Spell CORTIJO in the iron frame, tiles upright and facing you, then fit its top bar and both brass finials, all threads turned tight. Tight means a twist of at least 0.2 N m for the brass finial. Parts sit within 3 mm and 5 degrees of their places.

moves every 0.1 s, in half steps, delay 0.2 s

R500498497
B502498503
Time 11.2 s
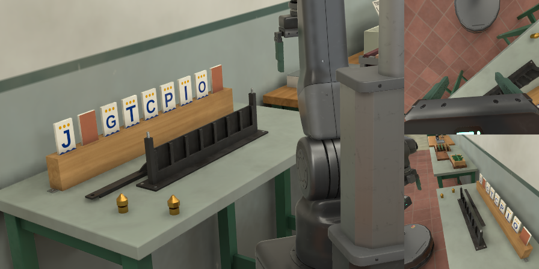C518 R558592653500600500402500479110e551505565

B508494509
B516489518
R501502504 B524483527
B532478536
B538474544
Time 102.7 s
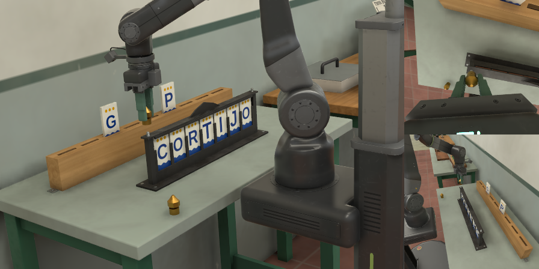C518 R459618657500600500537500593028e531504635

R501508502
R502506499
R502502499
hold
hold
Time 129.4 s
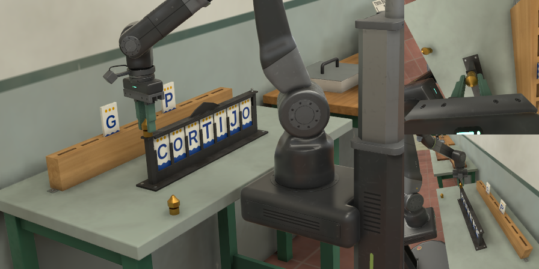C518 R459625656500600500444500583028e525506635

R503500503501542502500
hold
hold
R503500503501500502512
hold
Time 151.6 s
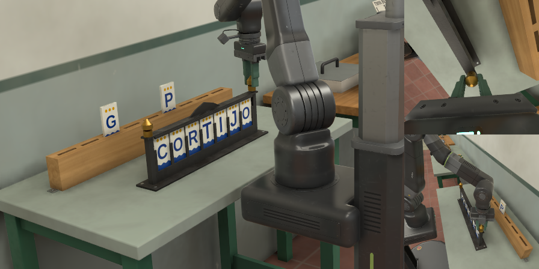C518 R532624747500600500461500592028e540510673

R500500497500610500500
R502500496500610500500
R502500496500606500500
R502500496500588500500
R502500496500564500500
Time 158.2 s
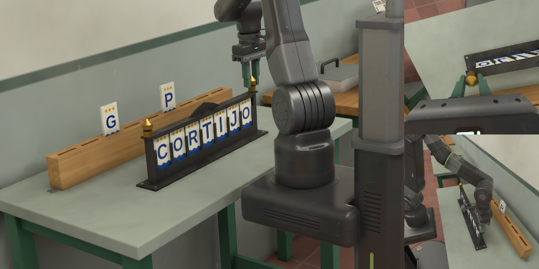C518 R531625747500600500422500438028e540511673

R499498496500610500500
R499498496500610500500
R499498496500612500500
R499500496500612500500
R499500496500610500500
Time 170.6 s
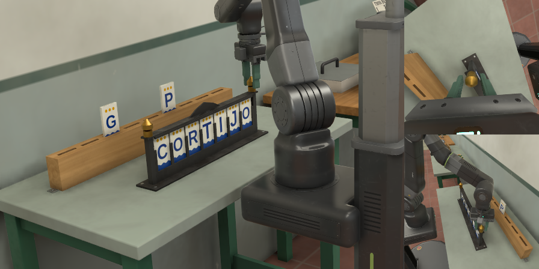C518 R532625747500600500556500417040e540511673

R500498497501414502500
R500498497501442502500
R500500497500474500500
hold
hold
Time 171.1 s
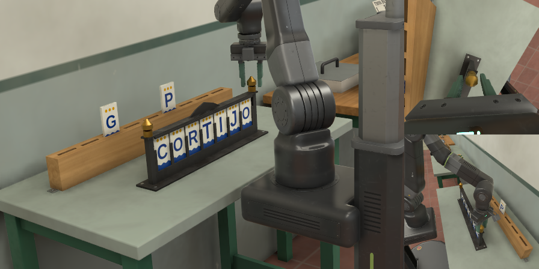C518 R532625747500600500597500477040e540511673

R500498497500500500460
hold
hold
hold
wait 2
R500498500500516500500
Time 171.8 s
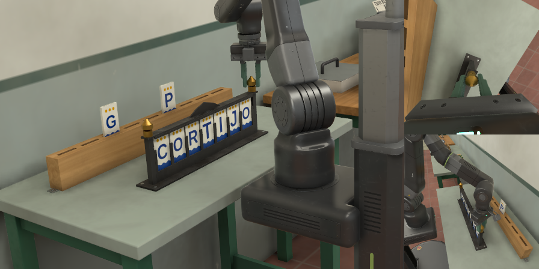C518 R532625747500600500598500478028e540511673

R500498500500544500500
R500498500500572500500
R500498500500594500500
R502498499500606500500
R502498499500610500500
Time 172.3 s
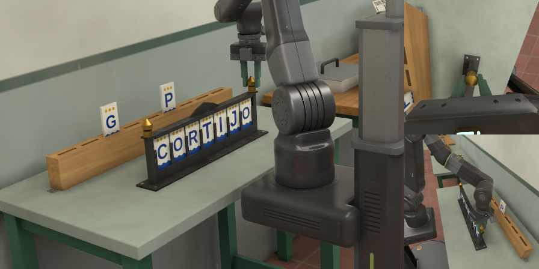C518 R531625747500600500587500450028e540511673

R502498499500612500500
R502498499500612500500
R500498497500610500500
R502498496500610500500
R502498496500610500500
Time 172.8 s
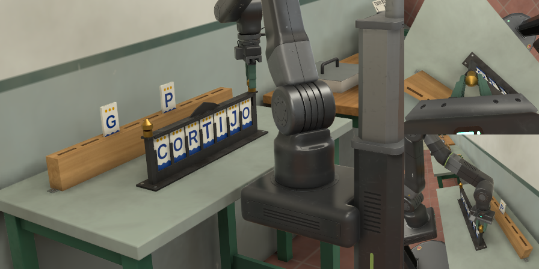C518 R531625747500600500503500400028e540511673

R502498496499612498500
R502498496500612500500
R502498496500610500500
R501498494500610500500
R501498494500612500500
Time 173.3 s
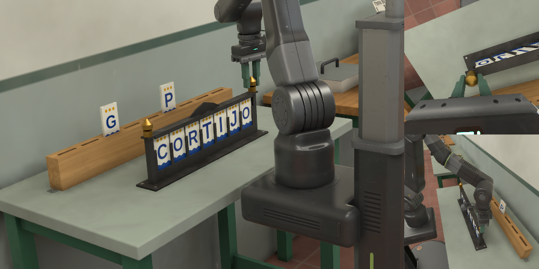C518 R531625747500600500415500447028e540511673

R501498494498612501500
R499498496498610501500
R499498496498610501500
R499498496498610501500
R499498496498612501500
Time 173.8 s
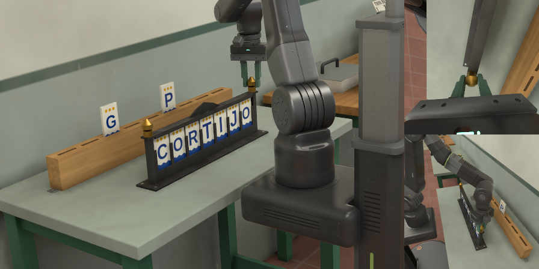C518 R532625747500600500411500546028e540511673

R499498496498612501500
R497498497500610500500
R497498497500610500500
R497498497501612502500
R497498497501612502500
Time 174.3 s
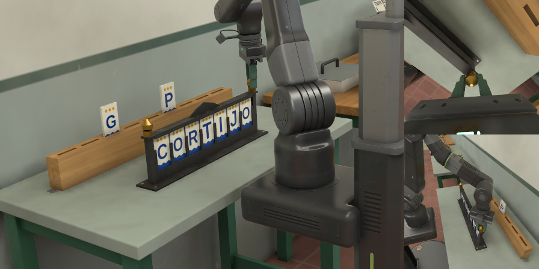C518 R532625747500600500494500600028e540511673

R497498497501602502500
R499498498501584502500
R499498498501558502500
R499498498501526502500
hold
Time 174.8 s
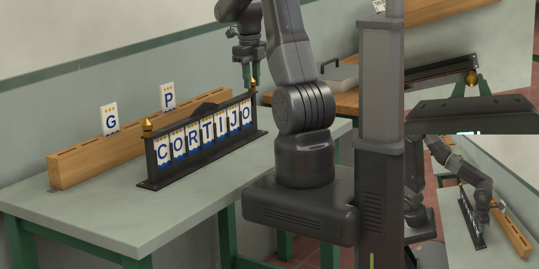C518 R532625747500600500578500563028e540511673

hold
R499498498500500500512
hold
hold
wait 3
R500500497500496500500
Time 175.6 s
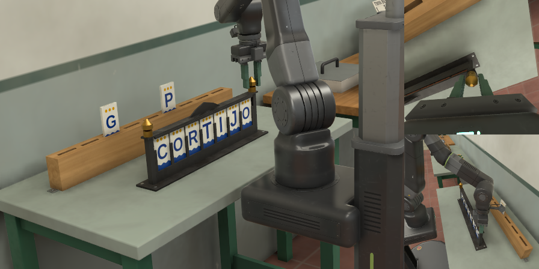C518 R532625747500600500585500553040e540511673

R500500497501478502500
R500498497501456502500
R500498497500428500500
R500498497500406500500
R499500498500398500500
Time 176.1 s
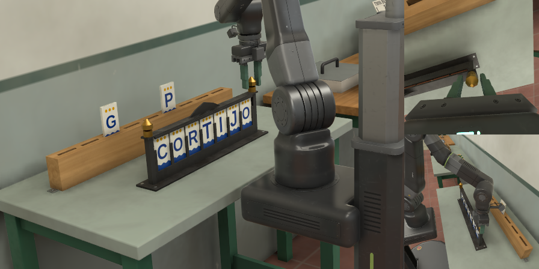C518 R532625747500600500574500567040e540511673

R502498499500396500500
R502498499500394500500
R500498497500394500500
R499500498500396500500
R499500498500396500500
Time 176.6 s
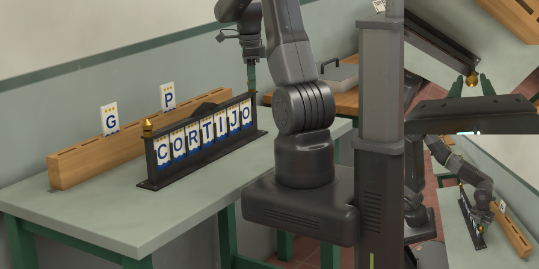C518 R532625747500600500491500600040e540511673

R500498497501396502500
R500498497501396502500
R500498497500394500500
R500500497500394500500
R500498497500396500500
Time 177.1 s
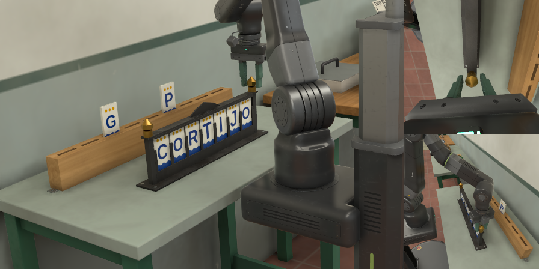C518 R532625747499600500412499548040e540511673

R500498497502396499500
R499498498502396499500
R499500498500396500500
R502500499500394500500
R502498499500394500500
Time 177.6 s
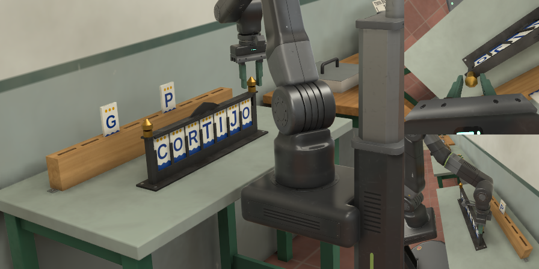C518 R531625747500600500411500453040e540511673

R500498497500396500500
R500498497500396500500
R500498497500396500500
R499498498500398500500
R499500498500416500500
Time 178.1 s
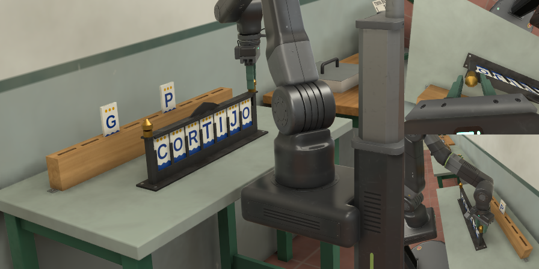C518 R532625747500600500490500401040e540511673

R500500497500440500500
R500498497501468502500
hold
hold
R502500499502500499460
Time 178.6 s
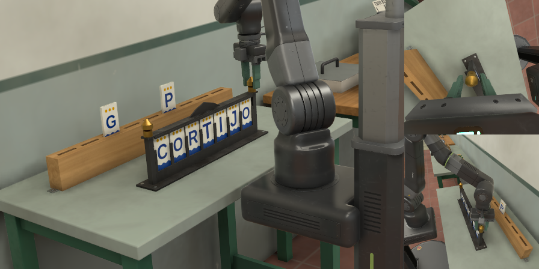C518 R531625747500600500553500415040e540511673

hold
hold
hold
hold
hold
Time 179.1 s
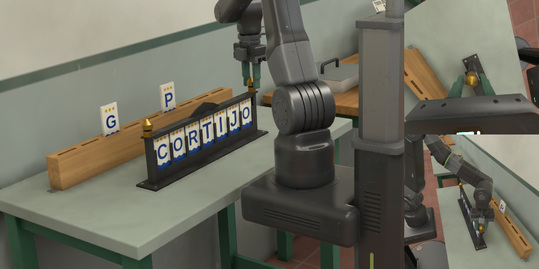C518 R532625747500600501554501416028e540511673

R500498497500504500500
R500498497498524501500
R500498497498548501500
R500498497498574501500
R500498497498596501500
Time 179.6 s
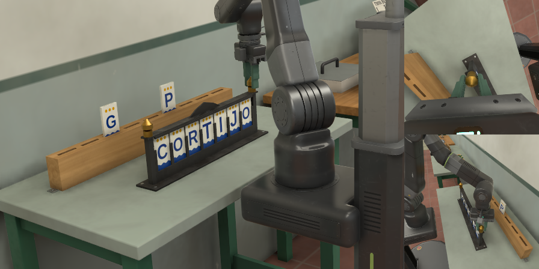C518 R532625747500600501543501410028e540511673

R500498497498606501500
R500498497498608501500
R500498497498608501500
R500498497498608501500
R500498497498610501500
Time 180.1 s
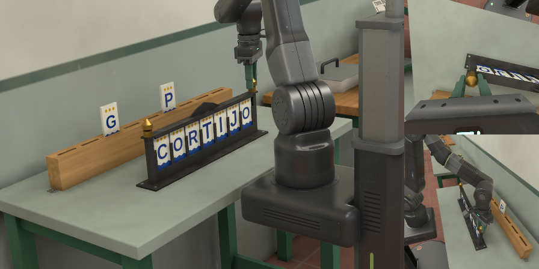C518 R532626747500600500455501411028e540511673

R500498497500610500500
R500498497501608502500
R500498497501608502500
R500498497501608502500
R500498497501608502500
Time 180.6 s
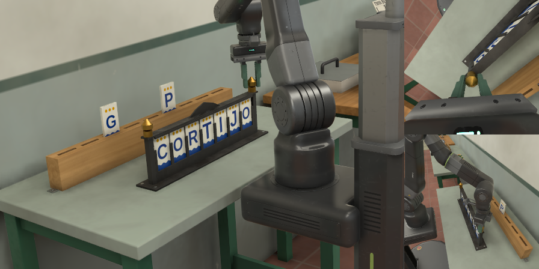C518 R532626747500600500400500492028e540511673

R500498497501608502500
R500498497501608502500
R500498497501610502500
R500498497500606500500
R500498497500586500500
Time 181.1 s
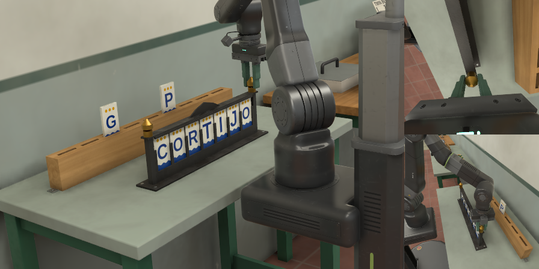C518 R532626747500600500440500580028e540511674

R500498497500566500500
R500498497500542500500
hold
hold
R500498497502512499516
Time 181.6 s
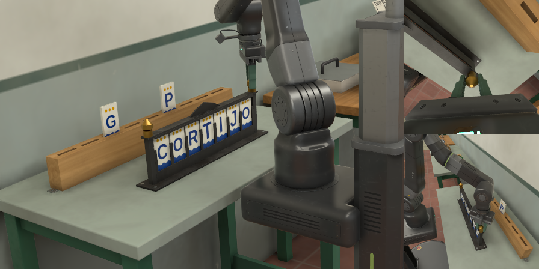C518 R531626747500600500490500599028e540511674

hold
hold
hold
hold
hold
R500498497500504500500
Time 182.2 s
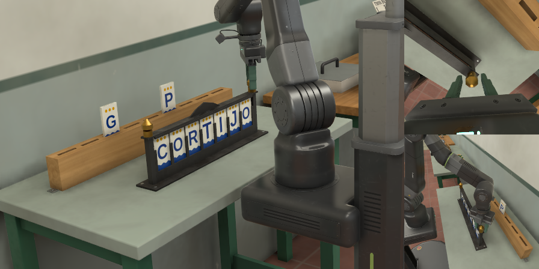C518 R531626747500600500493500600044e540511673

R500490497
R502478499
R500458497
R502440496
R510426490
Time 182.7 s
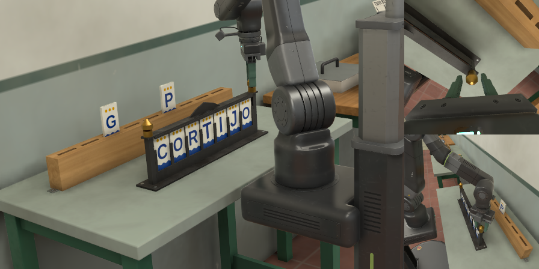C518 R532622747500600500495500600044e540510672

R522422479
R532434473
R535454471
R528474474
R519486482
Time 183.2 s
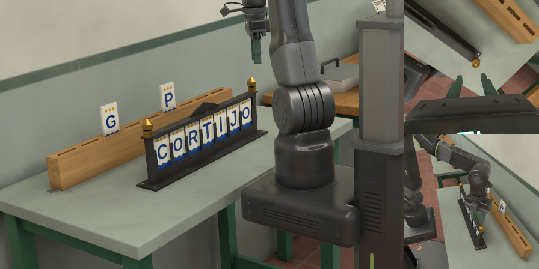C518 R537604743500600500495500600044e545506661

R508494491
hold
hold
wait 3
R500498500
hold
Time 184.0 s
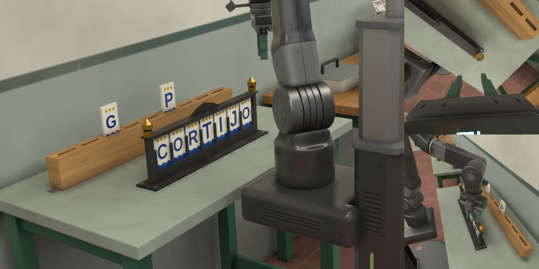C518 R540602740500600500495500600044e547505656

hold
hold
hold
hold
hold
hold
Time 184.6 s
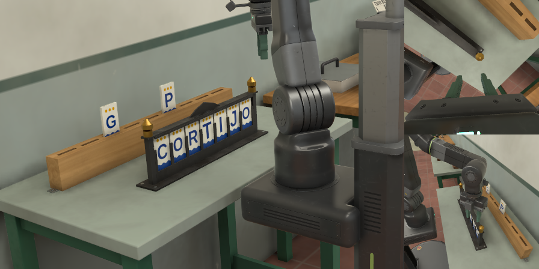C518 R540602740500600500495500600044e547505656

hold
hold
hold
hold
hold
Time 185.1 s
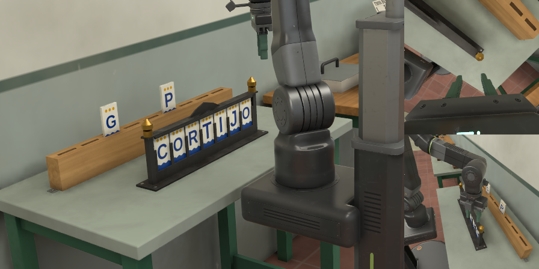C518 R540602740500600500495500600044e547505656

done
